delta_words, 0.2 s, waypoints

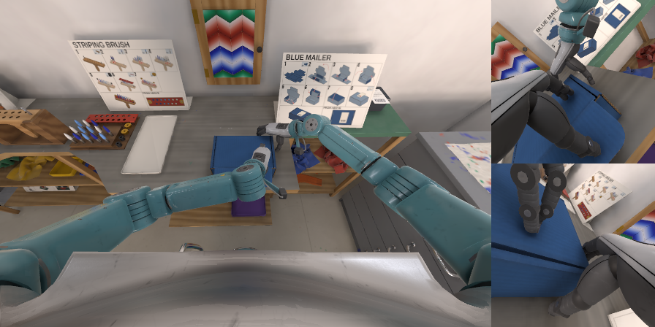R 95 539 450, -19 97 12, -82 -23 52, 80, tips 15 -1 125, 21 94 125, 4 94 125. L 58 497 307, 6 97 24, -23 25 -94, 93, tips 17 6 124, 21 -102 125, 4 -102 125. Base. Head 0 57. Camera 582, 0 84 54, 100 0 0

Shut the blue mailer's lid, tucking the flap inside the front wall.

R down 7 tipaway 0t500499500i500500500m500501500 L left 1 down 13 away 5 tipaway 12 tipright 3 close 2t499498501i500500500m500500500 B500501500 E504496
